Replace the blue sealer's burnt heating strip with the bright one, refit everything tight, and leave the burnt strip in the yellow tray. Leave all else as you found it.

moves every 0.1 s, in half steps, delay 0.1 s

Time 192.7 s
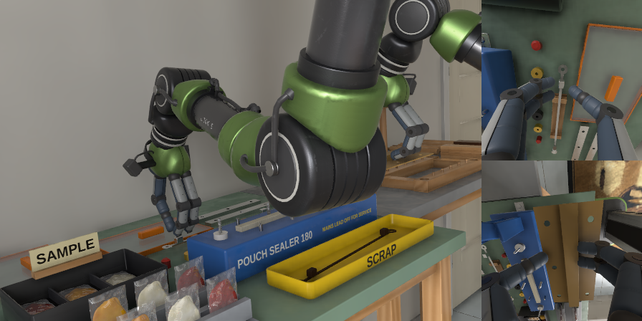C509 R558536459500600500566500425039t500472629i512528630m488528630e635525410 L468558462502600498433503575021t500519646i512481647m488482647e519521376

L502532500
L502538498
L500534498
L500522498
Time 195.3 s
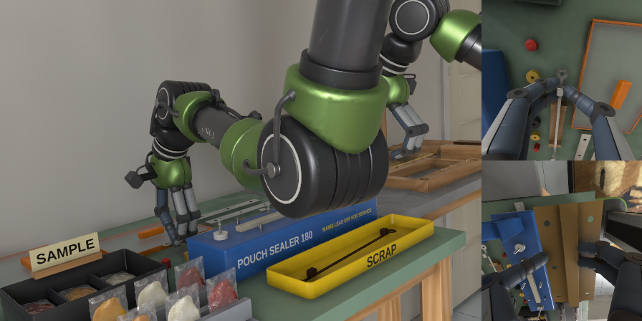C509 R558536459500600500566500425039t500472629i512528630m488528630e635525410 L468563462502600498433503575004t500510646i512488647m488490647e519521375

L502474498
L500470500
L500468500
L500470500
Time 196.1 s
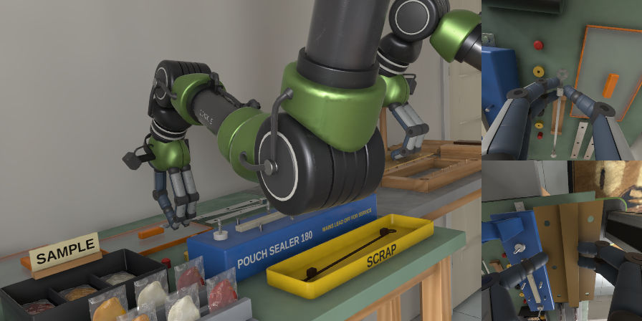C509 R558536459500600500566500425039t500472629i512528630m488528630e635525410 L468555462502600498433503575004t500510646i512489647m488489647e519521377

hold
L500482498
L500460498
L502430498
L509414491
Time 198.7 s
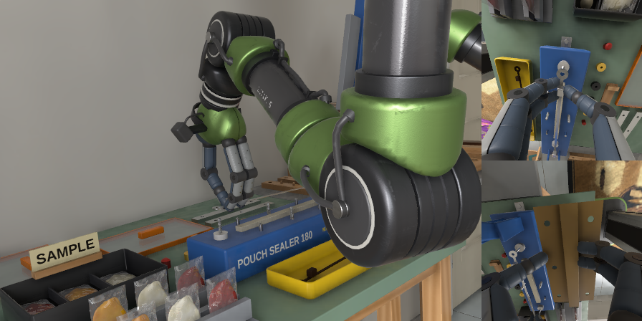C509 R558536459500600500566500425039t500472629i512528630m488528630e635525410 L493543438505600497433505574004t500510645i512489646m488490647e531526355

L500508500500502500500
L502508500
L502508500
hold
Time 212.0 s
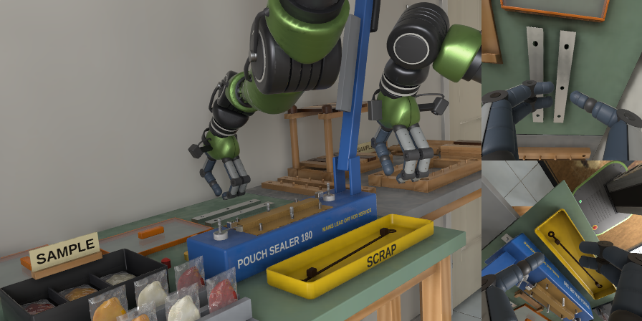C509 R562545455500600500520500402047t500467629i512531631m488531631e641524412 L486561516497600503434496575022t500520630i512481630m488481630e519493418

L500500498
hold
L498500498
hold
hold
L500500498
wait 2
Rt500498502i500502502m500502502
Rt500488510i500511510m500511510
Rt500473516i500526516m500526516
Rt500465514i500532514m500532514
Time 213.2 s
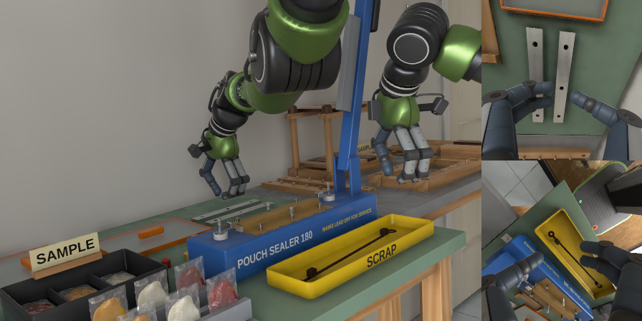C509 R562545455500600500520500402053t500464632i512534634m488534634e641524412 L486561516497600503434496575022t500520630i512481630m488481630e519493418

Rt500470507i500527507m500527507
hold
Rt500492499i500510499m500510499
hold
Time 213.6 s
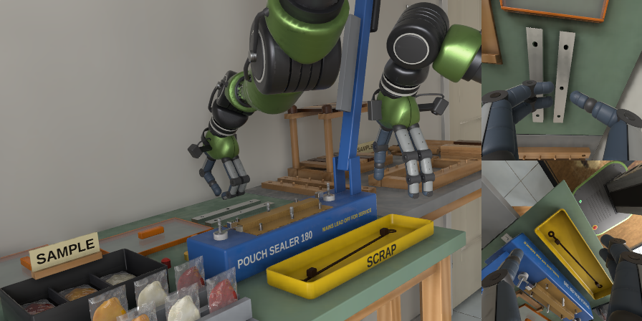C509 R562545455500600500520500402123t500428646i512568647m488568647e641524412 L486561516497600503434496575022t500520630i512481630m488481630e519493418

hold
Ri500501500 L502518498
L502536498
L502546498
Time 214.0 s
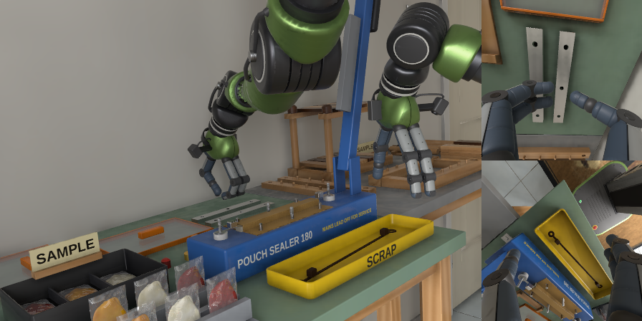C509 R562545455500600500520500402126t500425645i512574646m488574646e641524412 L486561516497600503434496575022t500520630i512481630m488481630e519493418

L502544498
L500534498
L500524498
L500516498
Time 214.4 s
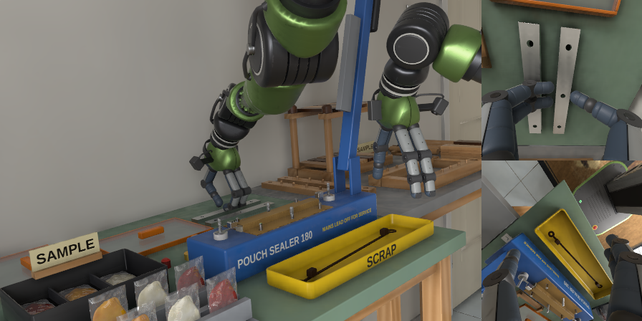C509 R562545455500600500520500402126t500425645i512574646m488574646e641524412 L486568516497600503434496575022t500520630i512481630m488481630e518490420

hold
hold
hold
Li500499501m500499501
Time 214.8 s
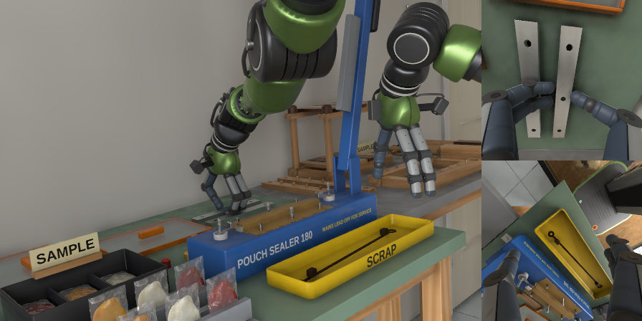C509 R562545455500600500520500402126t500425645i512574646m488574646e641524412 L486569516497600503434496575022t500520630i512482630m488482630e518489421

hold
Lt500496500i500503501m500503501
Lt500495500i500504501m500504501
Lt500495500i500505500m500505500
Lt500501500i500505500m500505500
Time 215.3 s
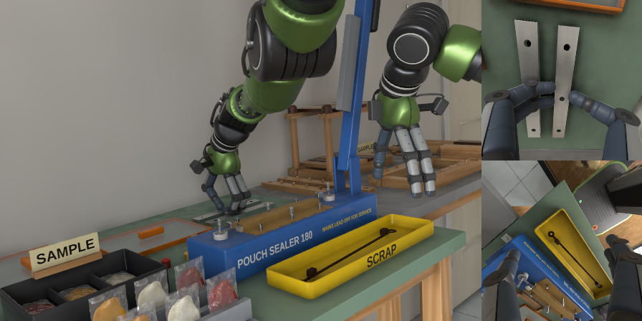C509 R562545455500600500520500402126t500425645i512574646m488574646e641524412 L486569516497600503434496575016t500517630i512484631m488484631e518489421

Lt500497498i500502499m500502499
Lt500496497i500502498
Lt500494498m500501499
Lt500496499i500502499m500502499
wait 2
L500504498
L500502498
hold
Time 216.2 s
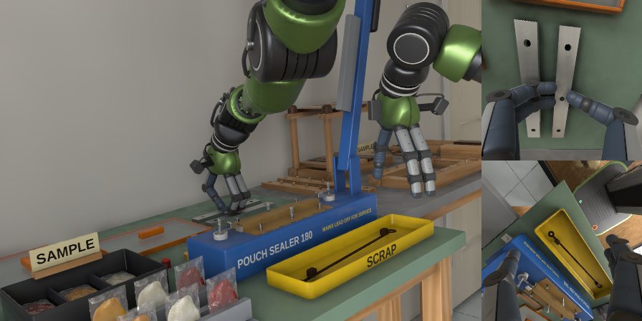C509 R562545455500600500520500402126t500425645i512574646m488574646e641524412 L486569516497600503434495575013t500515628i512485630m488485630e518489421

hold
L501500496
hold
L502498498
L500496498t500496498i500503499m500503499
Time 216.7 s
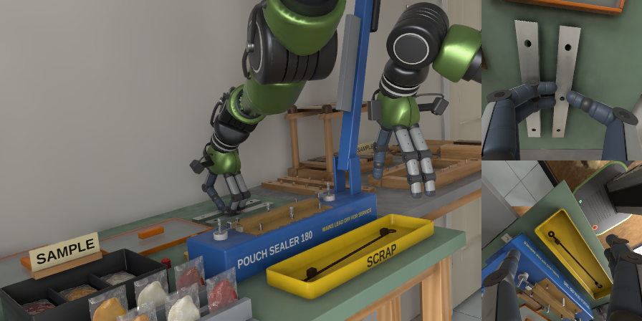C509 R562545455500600500520500402126t500425645i512574646m488574646e641524412 L486569516497600503434496575013t500515629i512485630m488485630e518489420

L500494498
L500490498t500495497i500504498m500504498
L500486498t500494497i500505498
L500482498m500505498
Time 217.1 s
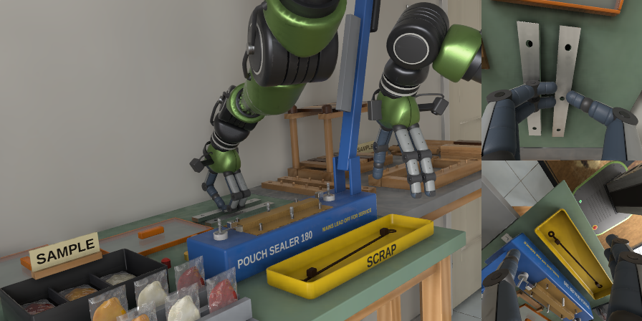C509 R562545455500600500520500402126t500425645i512574646m488574646e641524412 L486568516497600503434496575013t500515629i512485630m488485631e518490420

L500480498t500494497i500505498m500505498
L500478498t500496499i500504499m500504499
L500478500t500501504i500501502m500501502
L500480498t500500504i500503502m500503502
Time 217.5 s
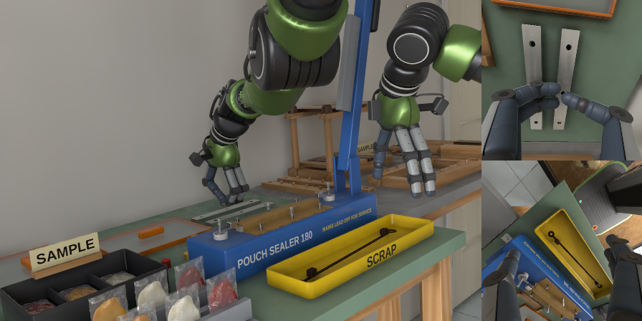C509 R562545455500600500520500402126t500425645i512574646m488574646e641524412 L486565516497600503434496575000t500508626i512491628m488491628e519492419

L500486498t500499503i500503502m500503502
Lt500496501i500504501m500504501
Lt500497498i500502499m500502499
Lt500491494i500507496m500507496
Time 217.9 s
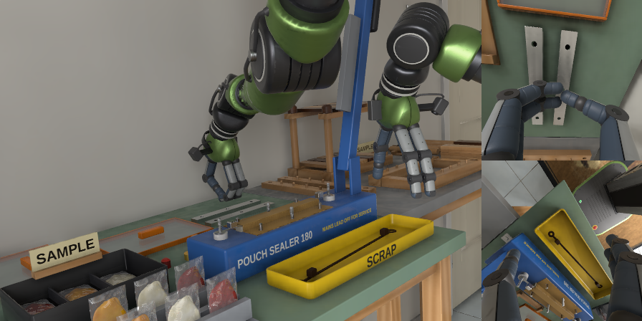C509 R562545455500600500520500402126t500425645i512574646m488574646e641524412 L486562516497600503434496575000t500507630i512494631m488494631e519492418

Lt500487491i500510494m500510494
Lt500492494i500506496m500506496
Lt500505500i500495500m500495500
Lt500516503i500486502m500486502
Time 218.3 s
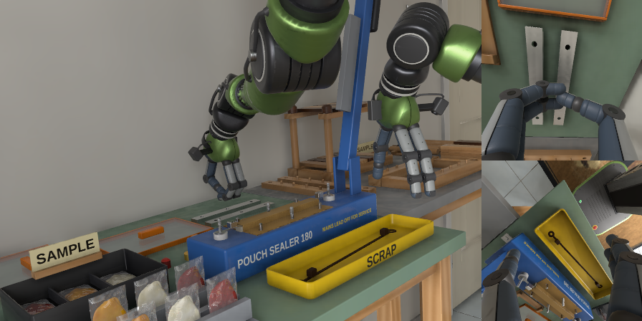C509 R562545455500600500520500402126t500425645i512574646m488574646e641524412 L486562516497600503434496575000t500502626i512497629m488497629e519492418

Lt500517503i500485502m500485502
hold
hold
hold
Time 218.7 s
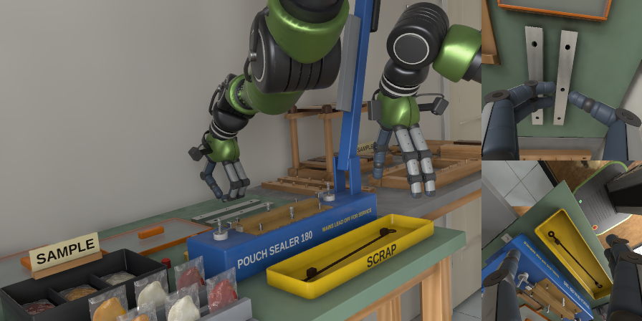C509 R562545455500600500520500402126t500425645i512574646m488574646e641524412 L486562516497600503434496575019t500519629i512482631m488482631e519492418

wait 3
L500498498
L500496498
hold
L502498498
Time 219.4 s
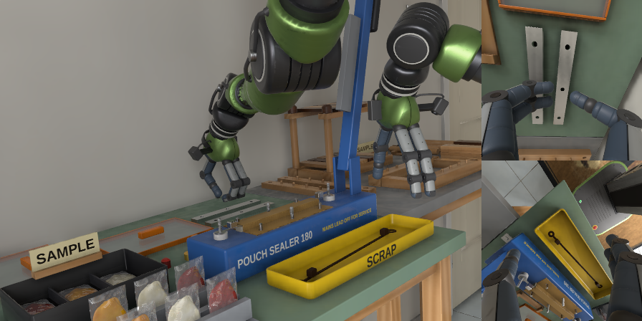C509 R562545455500600500520500402126t500425645i512574646m488574646e641524412 L486562516497600503434496575022t500520629i512481631m488481631e519492418

hold
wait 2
L500516500500502500500
L498532500
L498540500
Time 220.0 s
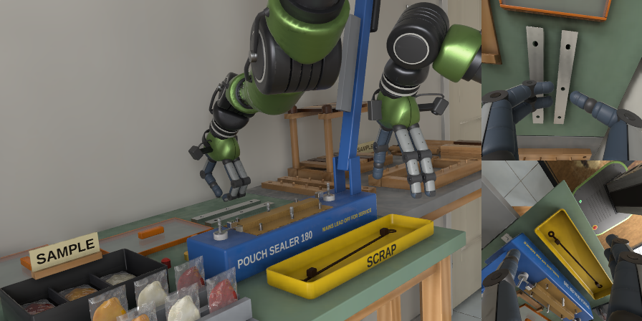C509 R562545455500600500520500402126t500425645i512574646m488574646e641524412 L487562516497600503434496575022t500520629i512481631m488481631e519493418

L498540498
L500530498
L500522498
L500514498
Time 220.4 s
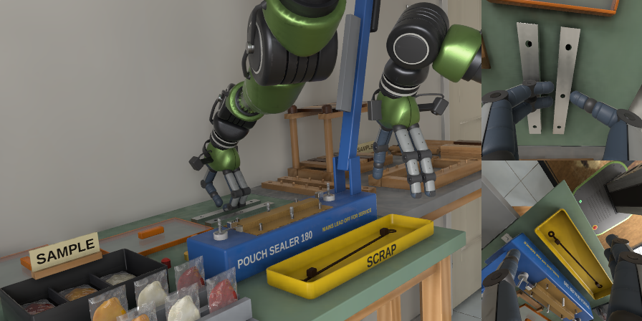C509 R562545455500600500520500402126t500425645i512574646m488574646e641524412 L486568516497600503434496575022t500520629i512481631m488481631e518490420

L500508498
hold
hold
hold
